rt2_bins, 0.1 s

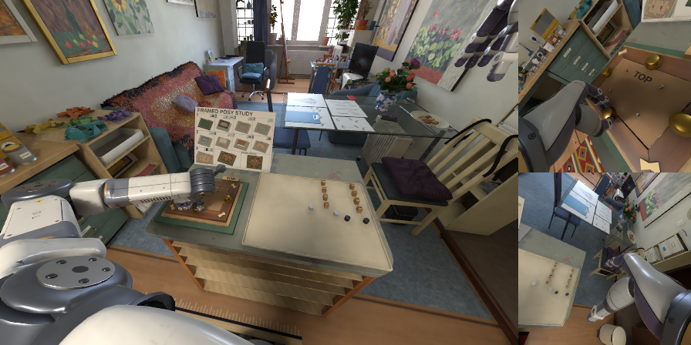R 592 -161 543, 0 0 -100, 100 0 0, 96, tips 15 -12 123, 21 106 124, 4 106 125, -13 107 122, -28 104 102. L 399 430 59, 0 0 -100, -8 -100 0, 17, tips 16 -30 123, 24 -62 125, 6 -62 125, -9 -40 62, -21 -40 56. Base. Head 25 41. Camera 127 36 599, 68 32 -66, 42 -91 0

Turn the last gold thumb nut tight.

0 128 128 128 128 128 128 0 128 128 128 128 128 128 128 128 128 128 128 128 128 128 128 128 128 128 128 128 90 251 128 128 128 128 128 128 128 128 128 127 128 127 128 128 127 128 128 128 128 128
